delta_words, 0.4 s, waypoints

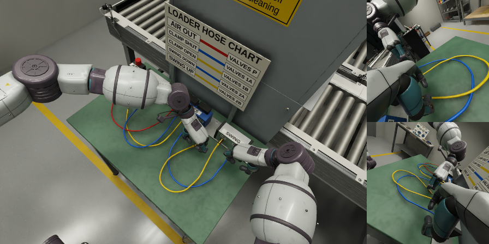R 258 800 280, 0 100 1, -78 -1 63, 9, tips 24 38 133, 26 79 135, 9 55 93. L 94 847 383, 1 100 -1, -77 1 64, 9, tips 24 -37 134, 26 -79 135, 9 -54 93. Base. Camera 1746, 5 86 51, 100 -6 0

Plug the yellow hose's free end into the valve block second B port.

R left 53 up 7 away 45 tipaway 0 open 1t500500500i500500500m500500500 L left 51 up 45 away 51 tipnear 3 ccw 2 tipright 7 open 1t500500500i500500500m500500500 B500500500
